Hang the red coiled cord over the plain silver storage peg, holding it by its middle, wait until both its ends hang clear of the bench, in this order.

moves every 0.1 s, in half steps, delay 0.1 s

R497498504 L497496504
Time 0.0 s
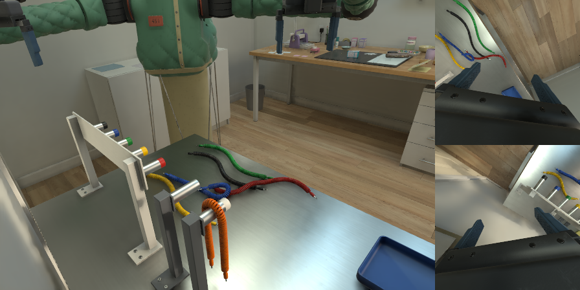C529 R380526413500600500600500497110e293512495 L551531426500600500600500497110e623510525

L492506498500502500500
L484524490500508500483
R498498502 L473544482500516500500
L464560476500522500483
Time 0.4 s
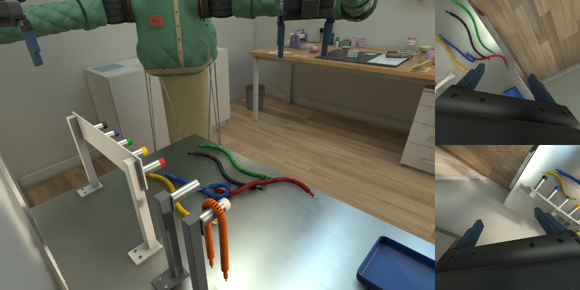C529 R380526413500600500600500497110e293512495 L549535424500600500600500493093e622511524

L459572471498528500500
L457578469498532500484
L459578471500534500500
L461574473500536500483e468528459
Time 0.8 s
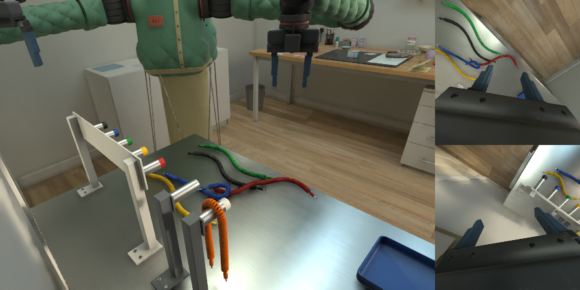C529 R380527413500600500600500497110e293512495 L541552417500600500596500471060e618517517

L462572476498536500500
L464574476498536500483
L470578479498536500500
L470584479498536500500
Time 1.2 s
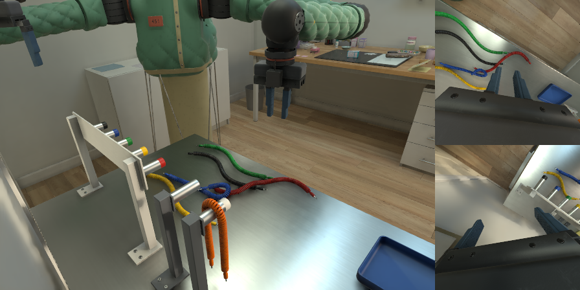C529 R380526413500600500600500497110e293512495 L533569411500600500584500446026e613523511

L471590482500534500500
L475594483500532500500e467534471
L480594488500528500500e470538477
L487578491498518500500e475534483
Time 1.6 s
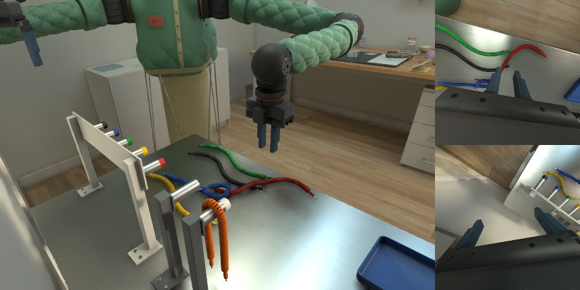C529 R380526413500600500600500497110e293512495 L527590407500600501568500427026e607531506

L492566498
R499496504 L498548500498502500500
L498528502
hold
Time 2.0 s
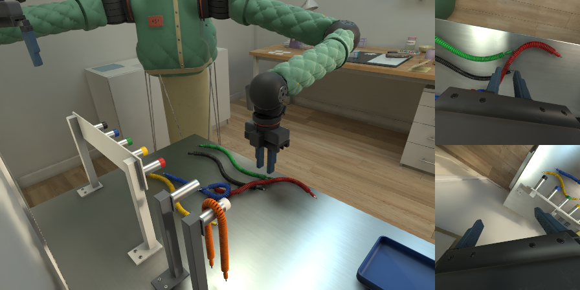C529 R380526413500600500600500497110e293512495 L526603406500600500563500423026e605536505

L498498502
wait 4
L499494504
L499492504
hold
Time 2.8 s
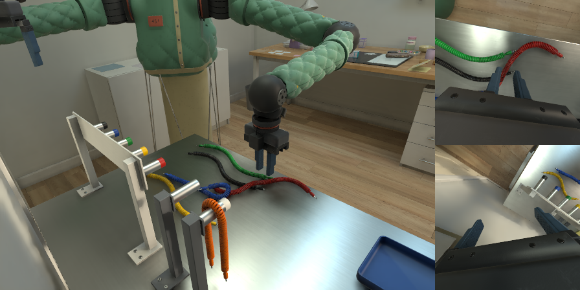C529 R380526413500600500600500497110e293512495 L526604406500600500563500423026e605537506

hold
hold
L502512502
L504528501
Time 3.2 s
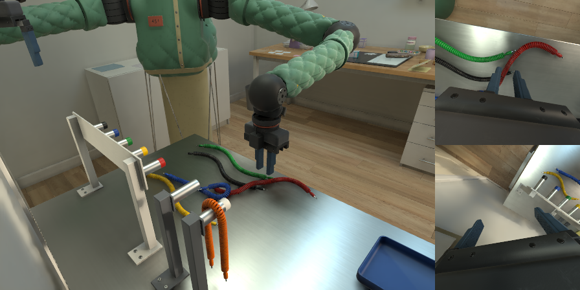C529 R380526413500600500600500497110e293512495 L526604406500600500563500423026e605537506

L504532501
L500528500500500502500
L500524502
L500520502500500500500
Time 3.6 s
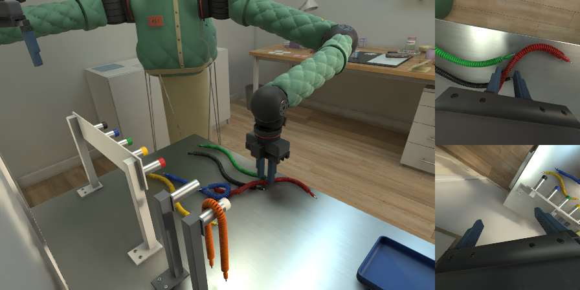C529 R380526413500600500600500497110e293512495 L527611406499600500563500423026e604540506

L498514502
L498510502
L500504502
hold
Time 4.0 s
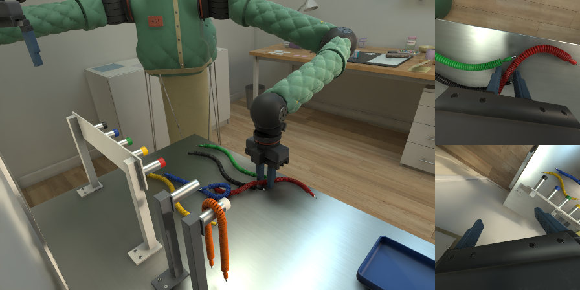C529 R380526413500600500600500497110e293512495 L527615406500600500563500423026e603541506

L500496502500500500474
hold
hold
hold
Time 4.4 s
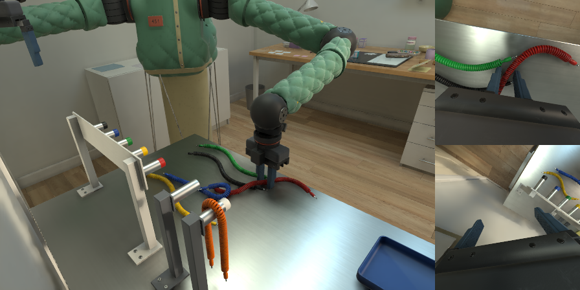C529 R380526413500600500600500497110e293512495 L527615406500600500563501423016e603541506

hold
hold
hold
hold
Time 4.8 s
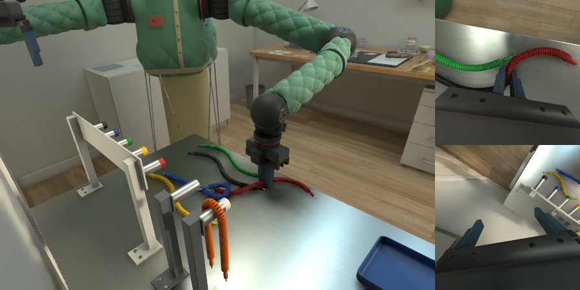C529 R380526413500600500600500497110e293512495 L527615406500600500563501423012e603541506

L500476502
L500454502
L500430502
L497416504500502500500e497470485
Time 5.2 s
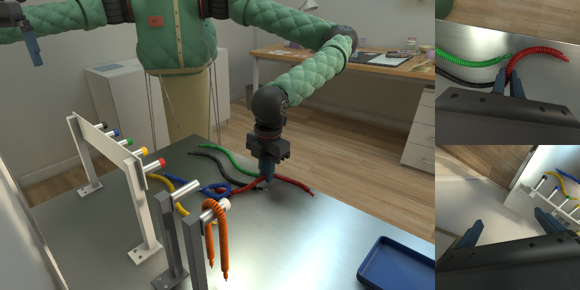C529 R380526413500600500600500497110e293512495 L527609406500600500563500423012e604540506

L497406504500514500500
L498406502500528500500
L500414502500534500500
L500420500500536500500
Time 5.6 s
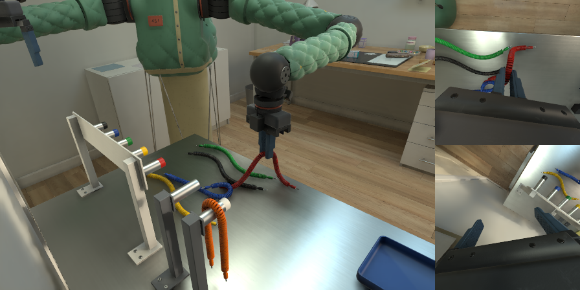C529 R380526413500600500600500497110e293512495 L527589406500600500552500414012e606532506

L496426499500536498500
L493430496500536498500e485474474
L488438489500536500500e481474472
L486442481500536500500e472484466
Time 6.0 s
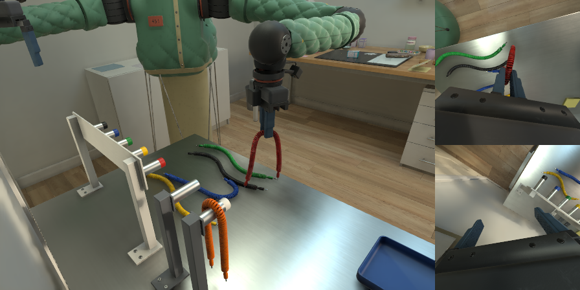C529 R380526413500600500600500497110e293512495 L526574405500600500526500404012e606526504

L481450476500534500500e465488460
L476460468500534500500
L471468463500536500500
L470476459498536500500
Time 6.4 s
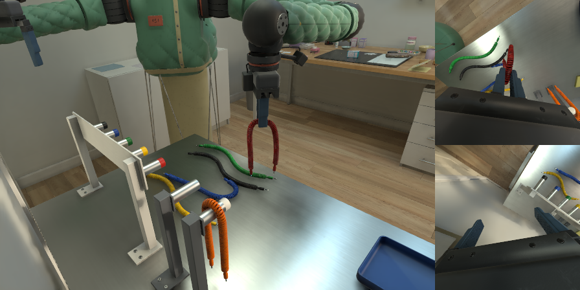C529 R380526413500600500600500497110e293512495 L521565398500600501499501400012e602521498

L468484457498536500500
L466490456498536500500
L468494455498534500500
L467496454498534500500
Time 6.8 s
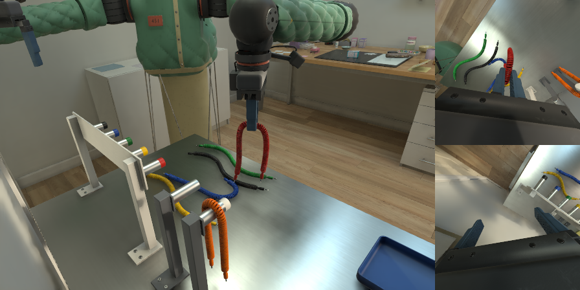C529 R380526413500600500600500497110e293512495 L515562388500600500472500404012e593520490

L465498452500536500500
L463498450500536500500
L462498447498534500500e430490451
L460498445498536500500e425488450
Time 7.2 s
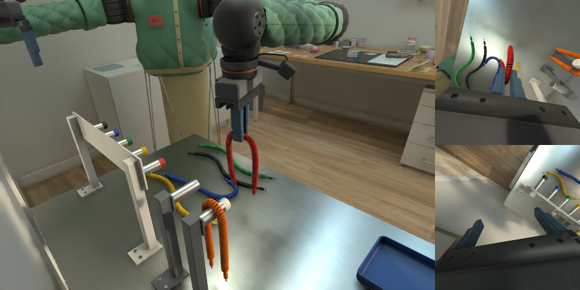C529 R380526413500600500600500497110e293512495 L507563377500600501447501415012e582520481

L462496445498532500500e420494451
L462498447498528500500e416500452
L465498452498522500500
L472498459498514500500
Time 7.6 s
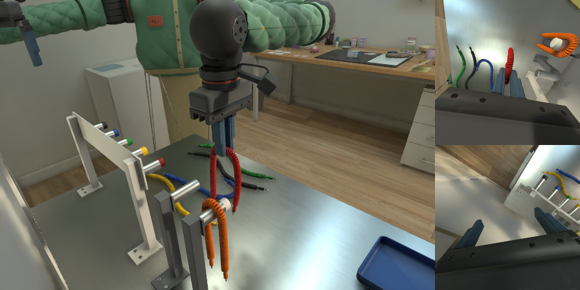C529 R380526413500600500600500497110e293512495 L498563364500600501429500429012e569517473

L478496469
L484496478
L494498491
hold
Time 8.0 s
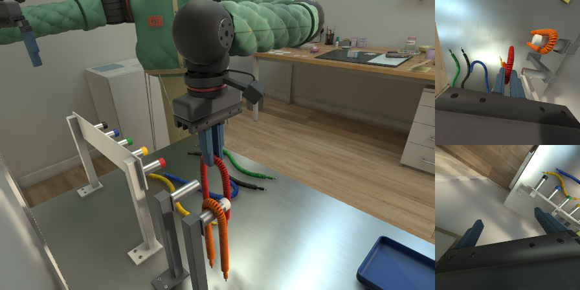C529 R380526413500600500600500497110e292512495 L494563358500600500426500432012e560516468

hold
hold
hold
hold
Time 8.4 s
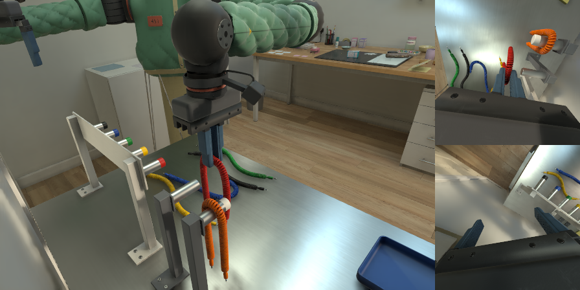C529 R380526413500600500600500497110e292512495 L494563358500600500426500432012e559516468

hold
L504498503
hold
hold
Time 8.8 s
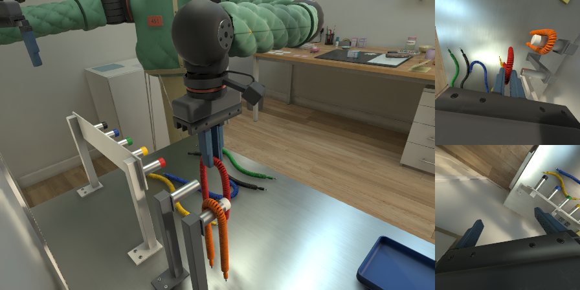C529 R380526413500600500600500497110e292512495 L494564358500600500426500432012e559516468

hold
hold
hold
hold
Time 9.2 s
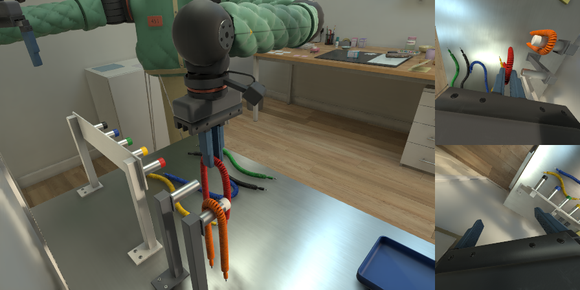C529 R380526413500600500600500497110e293512495 L494564358500600500426500432012e559516468

hold
L488496489
L472496476
L461496470
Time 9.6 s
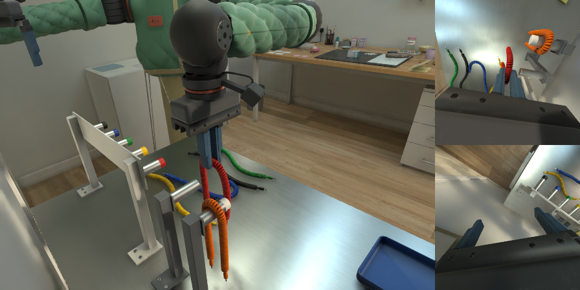C529 R380526413500600500600500497110e292512495 L492563356500600500426500432012e558516467

R500498502 L465496470
L469496473
L474498476
L482506480
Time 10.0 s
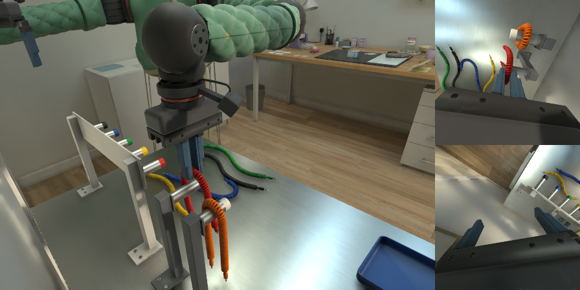C529 R380527413500600500600500497110e292512495 L484564349500600500426500432012e546515463

L491512486
R504496501 L497512493
L501510496
R504496503 L502504500
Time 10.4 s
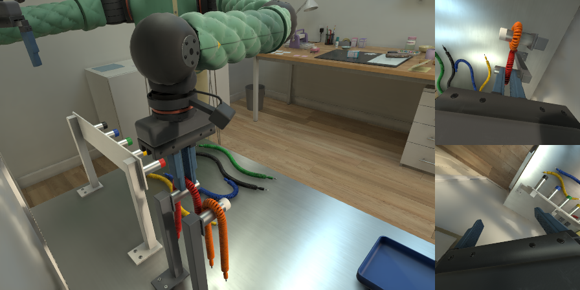C529 R380526413500600500600500497110e293512495 L482566346500600500426500432012e539515461

L502500502
hold
hold
hold
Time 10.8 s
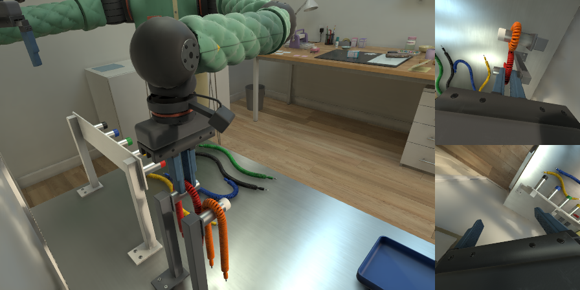C529 R380526413500600500600500497110e292512495 L482567345500600500426500432012e539516461

hold
L503498505500500500513
hold
L502496502
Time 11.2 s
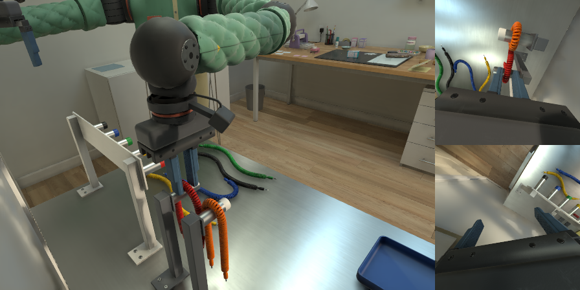C529 R380526413500600500600500497110e293512495 L482567345500600500426500432025e539516461

hold
L502492502
L503476505
L505456507
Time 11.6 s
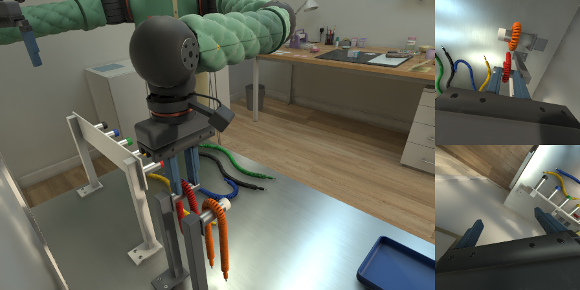C529 R380526413500600500600500497110e293512495 L482566345501600500426500432025e538516461

L509436514e487472495
L515426528500500502516e505470497
L525432546e533480509
L535442560500500500540
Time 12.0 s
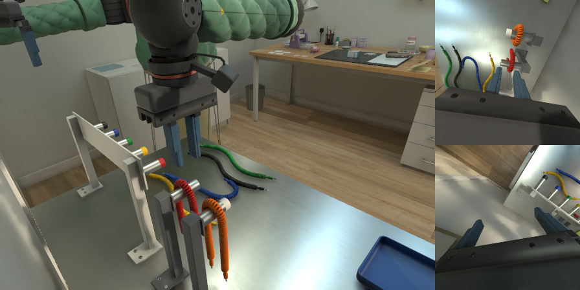C529 R380526413500600500600500497110e293512495 L484553349500600499426500432027e544510462

L538456563502500500538
L530470553502500500540
L522478541502500500535
L514484530
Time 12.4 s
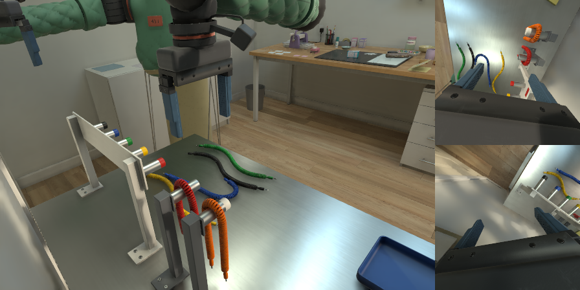C529 R380526413500600500600500497110e292512495 L491545361500600499426500432107e559508467

R500498502
L503496507
hold
L501496504
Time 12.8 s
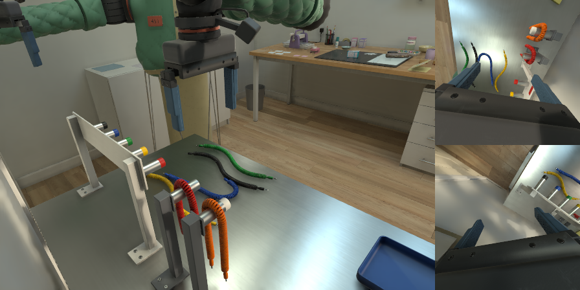C529 R380527413500600500600500497110e292512495 L492544364500600500426500432110e563508469

hold
R504496503
hold
hold
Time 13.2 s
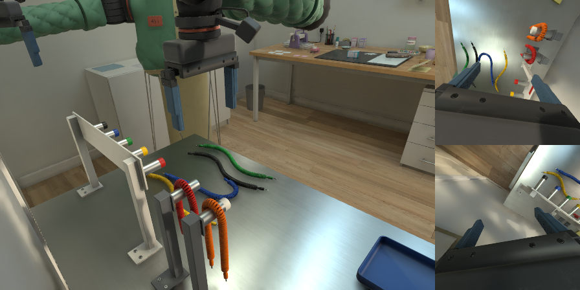C529 R380526413500600500600500497110e293512495 L492543364500600500426500432110e563508469

hold
hold
hold
hold
